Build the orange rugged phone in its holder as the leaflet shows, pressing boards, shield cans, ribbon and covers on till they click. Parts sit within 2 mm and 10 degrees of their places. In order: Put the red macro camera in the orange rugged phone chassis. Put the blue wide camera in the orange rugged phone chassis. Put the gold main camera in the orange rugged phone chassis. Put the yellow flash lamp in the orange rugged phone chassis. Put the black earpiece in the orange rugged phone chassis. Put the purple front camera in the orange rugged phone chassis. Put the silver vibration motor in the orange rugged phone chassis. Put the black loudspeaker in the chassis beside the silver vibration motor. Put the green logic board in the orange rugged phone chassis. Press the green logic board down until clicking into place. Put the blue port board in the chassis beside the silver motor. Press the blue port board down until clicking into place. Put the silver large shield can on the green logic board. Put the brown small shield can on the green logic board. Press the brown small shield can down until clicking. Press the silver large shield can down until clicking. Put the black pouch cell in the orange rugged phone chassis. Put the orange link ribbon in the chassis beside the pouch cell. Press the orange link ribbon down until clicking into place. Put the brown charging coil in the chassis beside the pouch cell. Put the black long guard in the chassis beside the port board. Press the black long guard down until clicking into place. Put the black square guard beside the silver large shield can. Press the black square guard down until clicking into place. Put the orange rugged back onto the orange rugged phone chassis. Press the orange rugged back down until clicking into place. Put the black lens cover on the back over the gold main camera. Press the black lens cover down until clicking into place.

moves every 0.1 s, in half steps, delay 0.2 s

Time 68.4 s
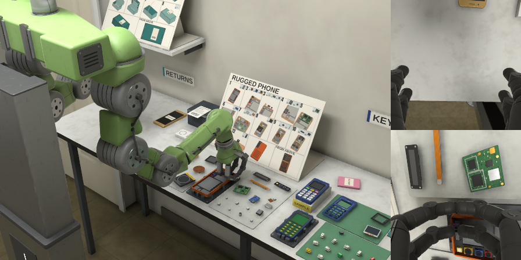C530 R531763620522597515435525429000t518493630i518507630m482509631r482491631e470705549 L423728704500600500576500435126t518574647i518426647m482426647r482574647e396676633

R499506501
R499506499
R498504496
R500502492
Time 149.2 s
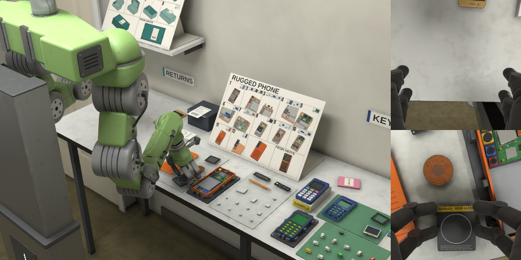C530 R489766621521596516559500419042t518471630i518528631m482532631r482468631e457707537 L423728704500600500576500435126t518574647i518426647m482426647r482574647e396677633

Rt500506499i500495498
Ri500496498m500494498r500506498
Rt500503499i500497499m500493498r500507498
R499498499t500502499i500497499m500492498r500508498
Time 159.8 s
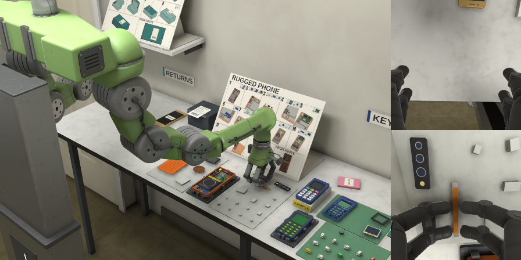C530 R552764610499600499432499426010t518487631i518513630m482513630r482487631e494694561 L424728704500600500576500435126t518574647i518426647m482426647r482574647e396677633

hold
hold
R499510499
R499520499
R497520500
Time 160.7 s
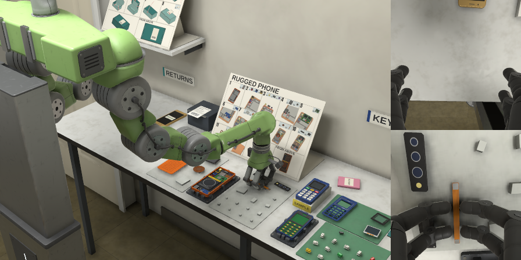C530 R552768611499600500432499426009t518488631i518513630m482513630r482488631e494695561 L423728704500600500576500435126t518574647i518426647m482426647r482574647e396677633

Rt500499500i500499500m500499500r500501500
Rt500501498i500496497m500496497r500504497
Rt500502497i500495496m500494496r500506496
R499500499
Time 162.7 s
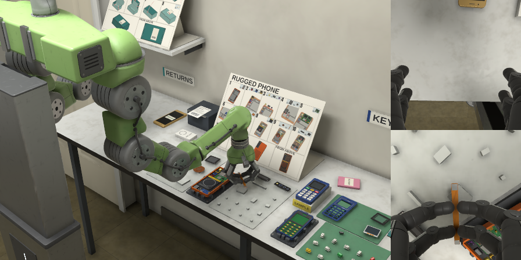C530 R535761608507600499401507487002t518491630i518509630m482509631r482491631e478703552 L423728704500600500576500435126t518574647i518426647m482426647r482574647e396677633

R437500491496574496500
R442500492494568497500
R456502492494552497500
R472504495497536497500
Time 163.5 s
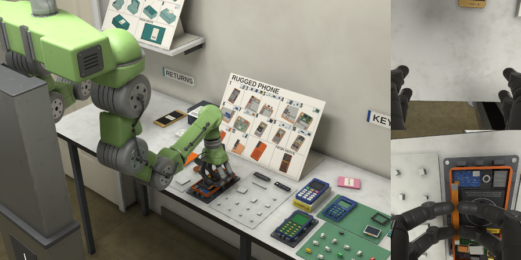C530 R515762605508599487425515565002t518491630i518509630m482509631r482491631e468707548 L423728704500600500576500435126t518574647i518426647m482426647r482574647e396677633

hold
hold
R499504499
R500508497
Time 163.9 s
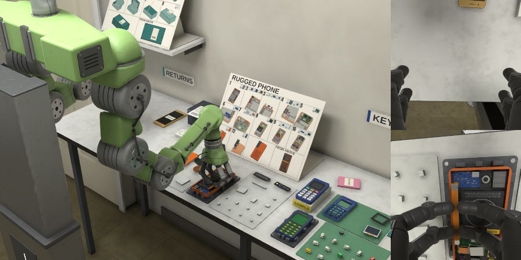C530 R515762605507599487425514565002t518491630i518509630m482509631r482491631e468707549 L423728704500600500576500435126t518574647i518426647m482426647r482574647e396677633

R500510497501500501500
R501506499t500502499i500497498m500496497r500504498
Rt500501500i500499499m500499499r500501499
Rt500499500i500501500m500501500r500499500
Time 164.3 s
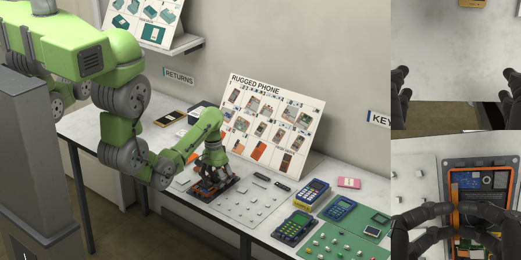C530 R515764605507599488425513565002t518491630i518509630m482509631r482491631e468708548 L423728704500600500576500435126t518574647i518426647m482426647r482574647e396677633

Rt500498500r500498500
Ri500502500m500502500
R500494497i500501500r500498500
R500488497t500498500i500502500m500503500r500497500
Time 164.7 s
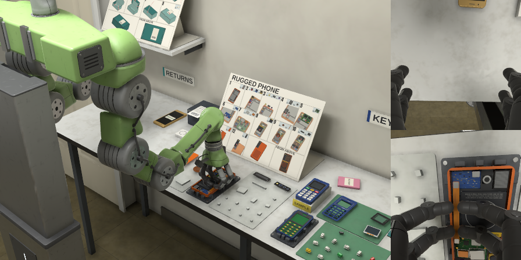C530 R515764605506599488425513565004t518490630i518510630m482510631r482490631e468708548 L423728704500600500576500435126t518574647i518426647m482426647r482574647e396677633

R499482499t500497500i500503500m500503500r500496500
R499482499r500497500
R500488497
R500496497
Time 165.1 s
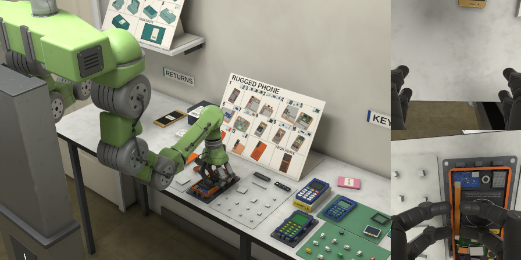C530 R515762605507599488425513565010t518487630i518513630m482513630r482487631e468707548 L423728704500600500576500435126t518574647i518426647m482426647r482574647e396677633

hold
hold
hold
R500490500499488501500
R503482500496474502500
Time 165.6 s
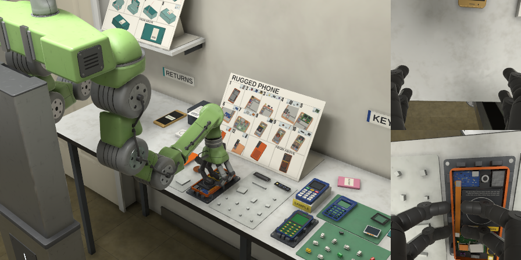C530 R515761605506599488425513565012t518486630i518514630m482514631r482486631e468707549 L423728704500600500576500435126t518574647i518426647m482426647r482574647e396677633

R506480503494456503500
R507486504493440504500
R512492505492428503500
R513496507490422502500
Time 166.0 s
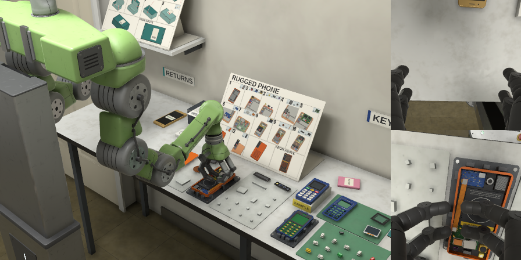C530 R516758606508599487412513546012t518486630i518514630m482514631r482486631e469705550 L423728704500600500576500435126t518574647i518426647m482426647r482574647e396677633

R510498507489418500500
R510498507490418499500
R512496505490418496500
R512490505491420495500
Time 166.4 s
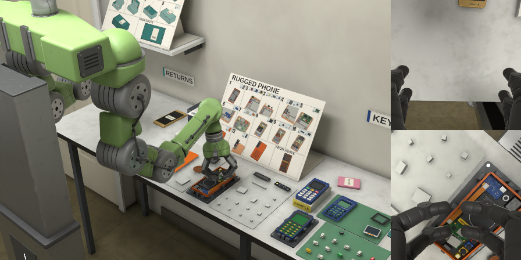C530 R518757607514598485401513491012t518486630i518514630m482514631r482486631e469703551 L423728704500600500576500435126t518574647i518426647m482426647r482574647e396677633

R510490504491424495500
R509490505493430496500
R506492503496446496500
R504492501497464494500
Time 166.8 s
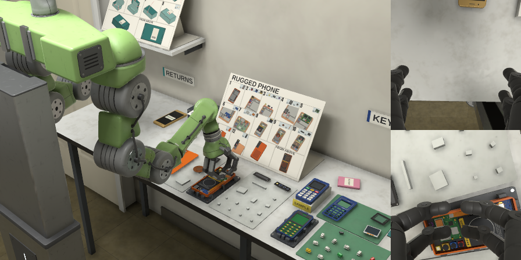C530 R521756609524596490422513439012t518486630i518514630m482514631r482486631e467703549 L423728704500600500576500435126t518574647i518426647m482426647r482574647e396677633

R501498499497482497500
R501498499500494500500
hold
hold
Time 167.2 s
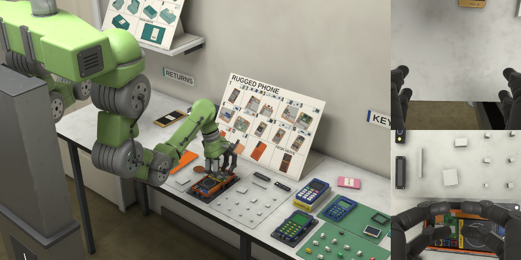C530 R522755610529596493438513422012t518486630i518514630m482514631r482486631e466703547 L423728704500600500576500435126t518574647i518426647m482426647r482574647e396677633

hold
Rt500497503i500502503m500502503r500498503
Rt500485512i500515512m500515512r500486512
R499500499t500468517i500537518m500536518r500464518
Rt500453513i500549513m500549513r500451513
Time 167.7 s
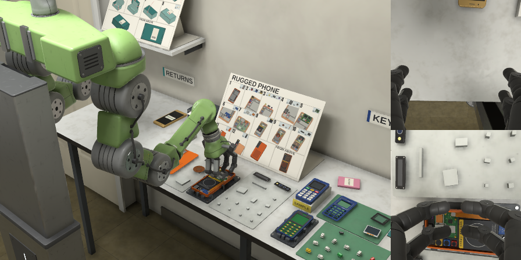C530 R522755610528596494438513422015t518484633i518515632m482515633r482484633e466703547 L423728704500600500576500435126t518574647i518426647m482426647r482574647e396677633

Rt500460505i500543504m500543504r500456504
Rt500472499i500527498m500527498r500473498
Rt500487497
Rt500495498r500496498
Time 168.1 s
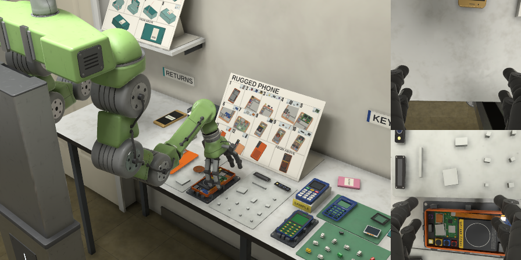C530 R522755610528596494438513422116t518435649i518567648m482567649r482433649e466703547 L423728704500600500576500435126t518574647i518426647m482426647r482574647e396677633

Rr500499499
R504502504
R512506514e509488517 Le501502501
R513510515
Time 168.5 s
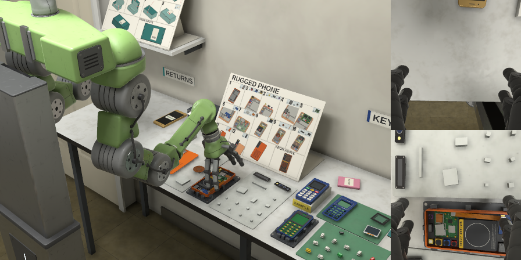C530 R522755610528596494438513423126t518426646i518574647m482574647r482426647e466703547 L423728704500600500576500435126t518574647i518426647m482426647r482574647e396677633

R509512508
R501510501
hold
R498500496
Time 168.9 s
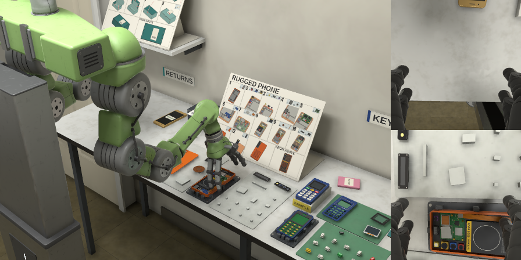C530 R524757613528596494438513423126t518426646i518574647m482574647r482426647e467702550 L423728704500600500576500435126t518574647i518426647m482426647r482574647e396677633

R500500494
R501500496
Rm500500499
R500498497
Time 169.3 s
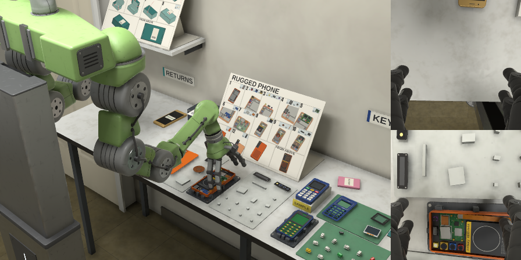C530 R524757612528596494438513423126t518426646i518574647m482574647r482426647e467702550 L423728704500600500576500435126t518574647i518426647m482426647r482574647e396677633

R500492497
R496486493
R487484482
R484488479
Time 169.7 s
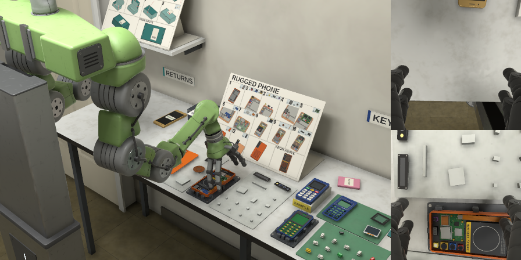C530 R524757612528596494438513423126t518426646i518574647m482574646r482426647e467702550 L423728704500600500576500435126t518574647i518426647m482426647r482574647e396677633

hold
R498498496
hold
hold
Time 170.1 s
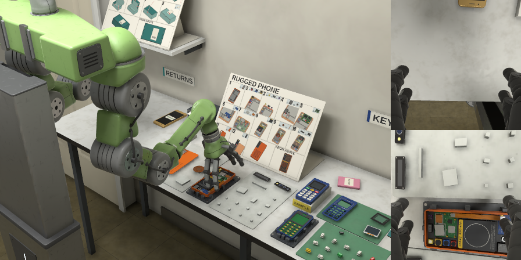C530 R522755609528596494438513423126t518426646i518574647m482574646r482426647e466702547 L423728704500600500576500435126t518574647i518426647m482426647r482574647e396677633

hold
hold
hold
hold
hold
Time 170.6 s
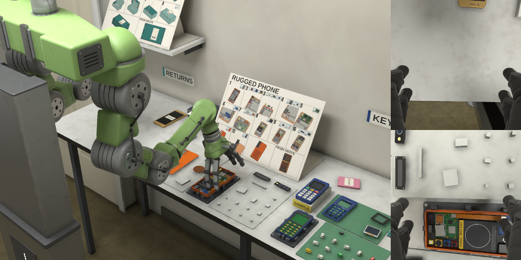C530 R522755610528596494438513423126t518426646i518574647m482574646r482426647e466702547 L423728704500600500576500435126t518574647i518426647m482426647r482574647e396677633

hold
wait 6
R500494497
R500490497t500504500i500497500m500496500r500503500
Rt500509500i500491500m500490500r500508500
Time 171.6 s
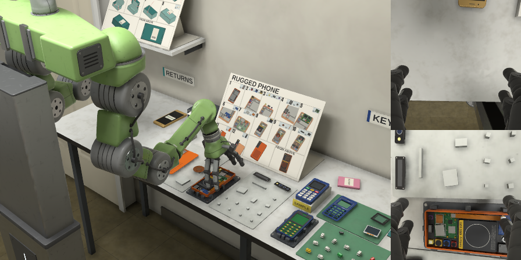C530 R522755610528596494438513423126t518426646i518574647m482574646r482426647e466702547 L423728704500600500576500435126t518574647i518426647m482426647r482574647e396677633

R498496496501500501500t500512500i500489500m500487500r500512500
R497498494502500504500t500510500i500489499m500488500r500511499
R497498494502500504500t500507500i500490499m500488500r500511499
R497498492502500507500t500505500i500489500m500487500r500511500
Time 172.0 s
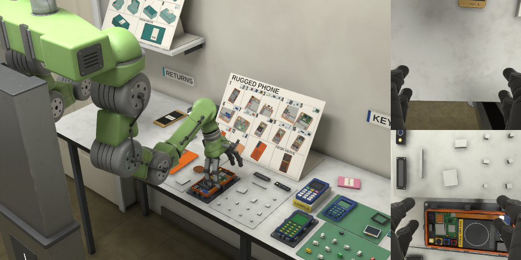C530 R522754609527596494438513423111t518437647i518564647m482562646r482437647e466701547 L423728704500600500576500435126t518574647i518426647m482426647r482574647e396677633

R495498490502502510500t500505500i500488500m500487500r500513500
R497498489502502510500t500506500i500488499m500489497r500513498
R495500490503500508500t500507500i500490497m500494499r500505500
R495500490503500508500t500508500i500495498m500497498r500505498
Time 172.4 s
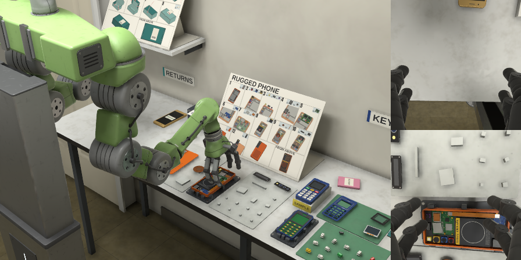C530 R521754608522597495437511423089t518445647i518550647m482547646r482451646e466701546 L423728704500600500576500435126t518574647i518426647m482426647r482574647e396677633

R495500490502500510500t500509498i500497498
R497498489500502508500t500499500i500496499m500496499r500506499
R495498490502502510500t500502501i500491499m500491499r500509499
R495498490503500508500t500503498i500501500m500501500r500499499
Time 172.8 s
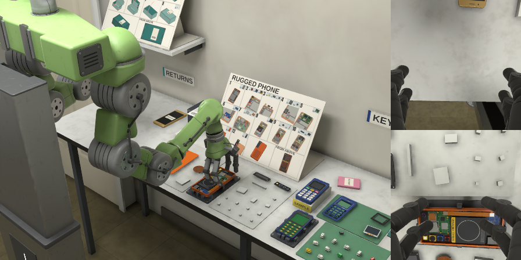C530 R520754606516599497436508423071t518455646i518542644m482542644r482458644e466701545 L423728704500600500576500435126t518574647i518426647m482426647r482574647e396677633

R495498490503500508500t500504500i500499500m500499500r500501500
R495500490502500510500t500507500i500495500m500495500r500505499
R497500489502500510500t500501498i500503500m500503500r500497500
R497504489500500508500t500500498
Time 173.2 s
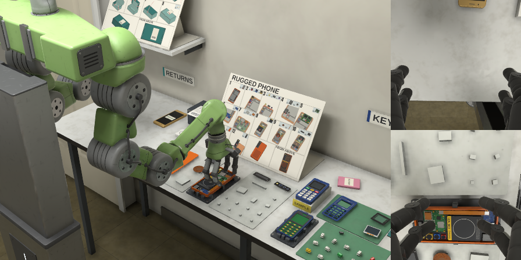C530 R519753605510600498435505424066t518457646i518539644m482539644r482461644e467701545 L423728704500600500576500435126t518574647i518426647m482426647r482574647e396677633

R495510490502500507500
R496520493502500507500
R498526493502500507500
R497524494
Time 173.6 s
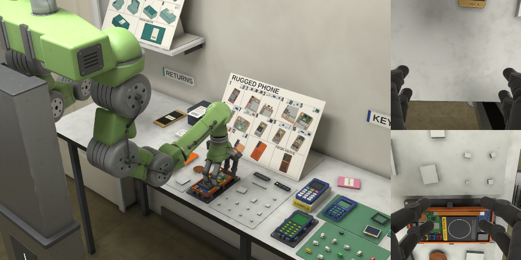C530 R518755603504600499435502424067t518458644i518541644m482541644r482459644e468700544 L423728704500600500576500435126t518574647i518426647m482426647r482574647e396677633

R498518496502500504500
R498514496
R500512497
R499512499
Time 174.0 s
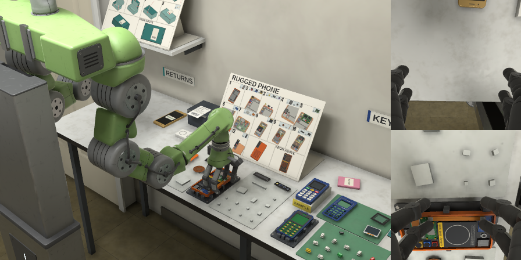C530 R518760603499600500435500424068t518458644i518542644m482542644r482458644e468702544 L423728704500600500576500435126t518574647i518426647m482426647r482574647e396677633

R499512499
R498516496
R498522496
R497530497499500499500r500499501
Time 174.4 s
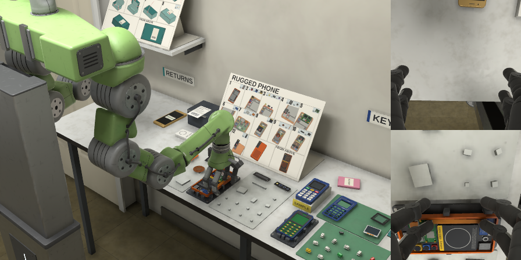C530 R518762603500600500435500424068t518458644i518542644m482542643r482459643e468702544 L423728704500600500576500435126t518574647i518426647m482426647r482574647e396677633

R497534497m500499502
R494534495m500497503r500497502
R496532493r500496503
R496520493m500496504
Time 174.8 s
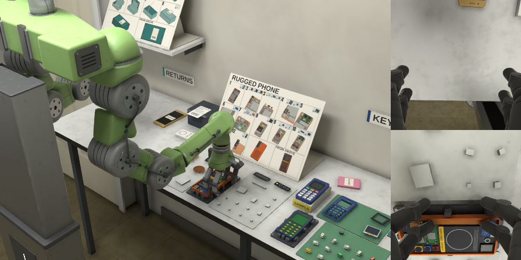C530 R519762603500600501435501424068t518458644i518542644m482545642r482461642e469702544 L423728704500600500576500435126t518574647i518426647m482426647r482574647e396677633

R496506493m500495504r500496503
R494494495r500495503
R496482496
R499482499
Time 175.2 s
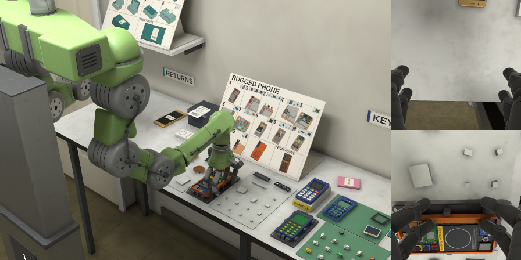C530 R518761602499600501435500424068t518458644i518542644m482542644r482459644e469702544 L423728704500600500576500435126t518574647i518426647m482426647r482574647e396677633

Rm500501499r500501499
R498496496r500503499
Rr500503499
Rm500501499r500501499
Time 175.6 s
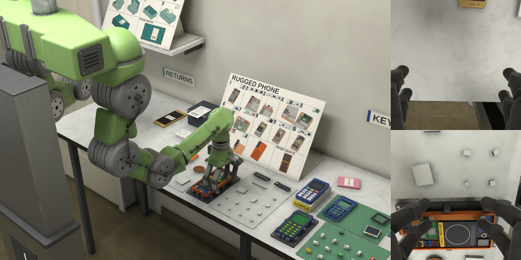C530 R518759603500600500435500424068t518458644i518542644m482540645r482456645e468702544 L423728704500600500576500435126t518574647i518426647m482426647r482574647e396677633

Rm500501499
hold
hold
R500490500500512497500
R504482501498526496500
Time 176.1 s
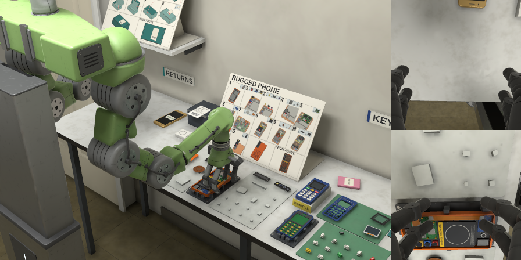C530 R518759602500600500435500424068t518458644i518542644m482542644r482458644e468702544 L423728704500600500576500435126t518574647i518426647m482426647r482574647e396677633

R509480505498544493500
R514484508495560490500
R517492511492572488500
R520498513491576489500
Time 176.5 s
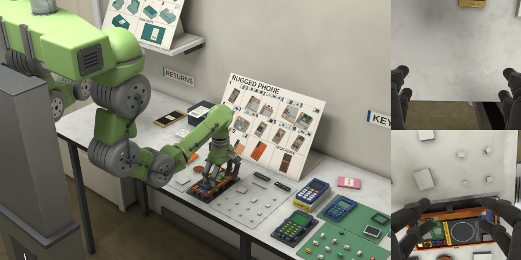C530 R519756603503600499423501436068t518458644i518542644m482542644r482458644e468701545 L423728704500600500576500435126t518574647i518426647m482426647r482574647e396677633

R520500513490580490500
R519500512487580491500
R519498512486578492500
R520498511486578495500
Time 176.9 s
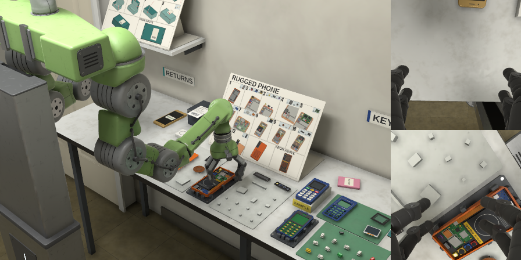C530 R523756606507599489401506485068t518458644i518542644m482542644r482458644e472701551 L423728704500600500576500435126t518574647i518426647m482426647r482574647e396677633

R522496509487574496500
R519496509487566499500
R514496508492552500500
R510496504494536500500
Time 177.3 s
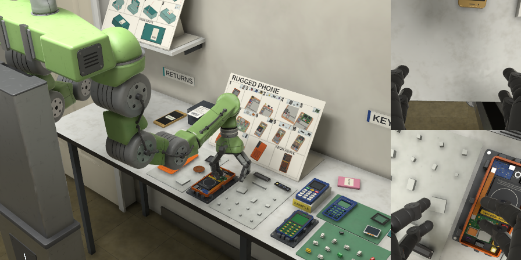C530 R527755608502597476408511538068t518458644i518542644m482542644r482458644e480697561 L423728704500600500576500435126t518574647i518426647m482426647r482574647e396677633

R504496498497518500500
hold
hold
hold
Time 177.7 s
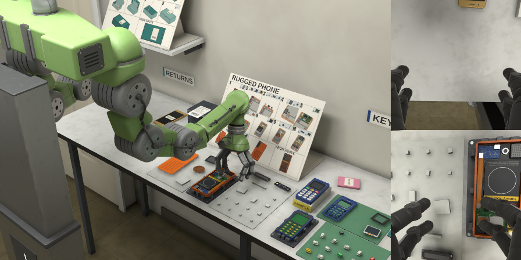C530 R530755609494596471422514561068t518458644i518542644m482542644r482458644e485694566 L424728704500600500576500435126t518574647i518426647m482426647r482574647e396677633

hold
hold
Rt500495502i500505502m500505502r500496502
Rt500485504i500515504m500515504r500487503
Rt500475503i500520504m500520504r500475503
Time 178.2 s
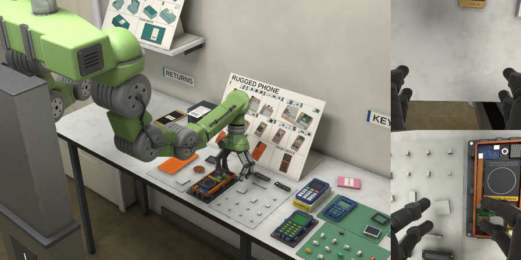C530 R530755609494596471422514561068t518458644i518542644m482542644r482458644e485694566 L423728704500600500576500435126t518574647i518426647m482426647r482574647e396677633

Rt500476501i500525501m500525501r500475501
Rt500485499i500518499r500485500
Rm500510499r500492499
Rm500503499
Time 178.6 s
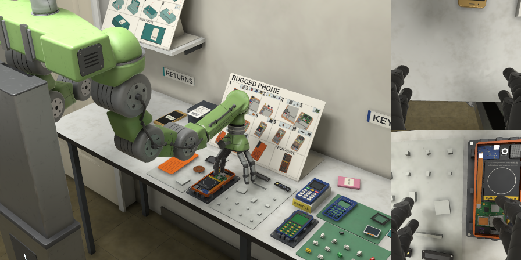C530 R530755609494596471422514561122t518430648i518568648m482568648r482431647e485694566 L423728704500600500576500435126t518574647i518426647m482426647r482574647e396677633

Rt500498500
R500500497
R510504490
R518510484
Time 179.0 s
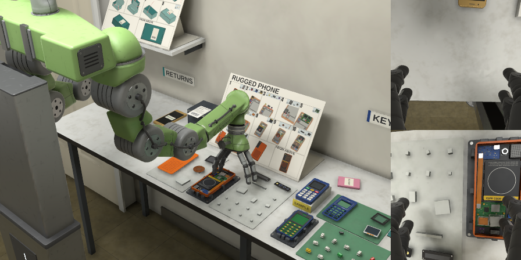C530 R530755609494596471422514561126t518426647i518573647m482573647r482426647e485694566 L423728704500600500576500435126t518574647i518426647m482426647r482574647e396677633

R514512485
R504512493
R500506497
hold
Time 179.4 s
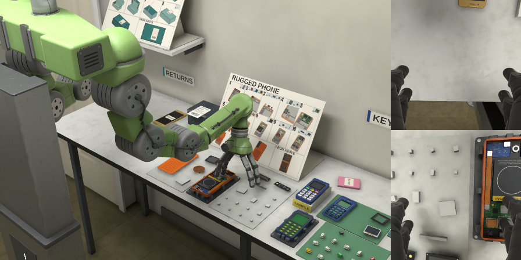C530 R532757607494596471422514561126t518425647i518573647m482574646r482426647e486694566 L423728704500600500576500435126t518574647i518426647m482426647r482574647e396677633

R497502497
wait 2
R496500496
R496496496m500501500
R496490499
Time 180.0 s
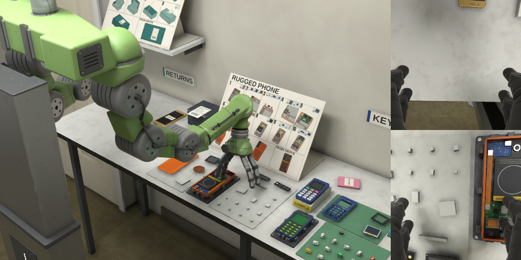C530 R532757607494596472422513561126t518425647i518573647m482574646r482426647e486695566 L423728704500600500576500435126t518574647i518426647m482426647r482574647e396677633

R489486506
R481486512
R483490509m500499500
hold
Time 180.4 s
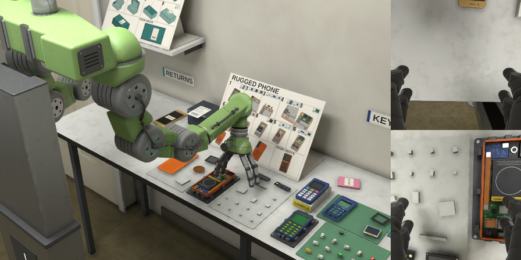C530 R531756608494596472422514561126t518425647i518573647m482575646r482426647e486694566 L423728704500600500576500435126t518574647i518426647m482426647r482574647e396677633

R499498499
hold
hold
R511504491
R522510485
